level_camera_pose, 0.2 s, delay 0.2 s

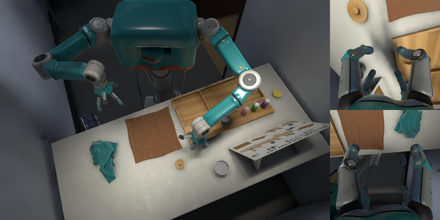R -330 994 559, 1 100 -1, -88 1 48, 126, tips 0 -73 123, 72 0 123, 0 72 123, -72 0 123. L 97 1239 409, -1 100 -2, -78 0 63, 68, tips 0 41 123, 40 0 123, 0 -41 123, -41 0 123. Base. Camera 1355, -6 90 44, 100 6 0
R417749390501600499412501548126t500500500i500500500m500500500r500500500 L524810352499600498422500563068t500500500i500500500m500500500r500500500 B500500500

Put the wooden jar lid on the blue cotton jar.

L507818336499600495423503563069m500499500r499500500
